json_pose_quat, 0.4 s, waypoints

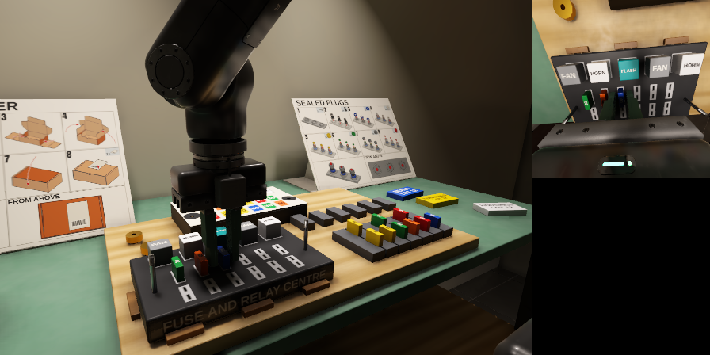R 431 269 68, 0 0 -100, -3 -100 0, 19. Camera 71 415 270, 83 -50 -25, -51 -86 0
{"arm": {"position": [0.431, 0.269, 0.068], "rotation": [0.000, 1.000, -0.014, 0.001], "gripper": 0.019}}

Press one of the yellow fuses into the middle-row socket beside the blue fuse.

{"arm": {"position": [0.431, 0.270, 0.080], "gripper": 0.020}}
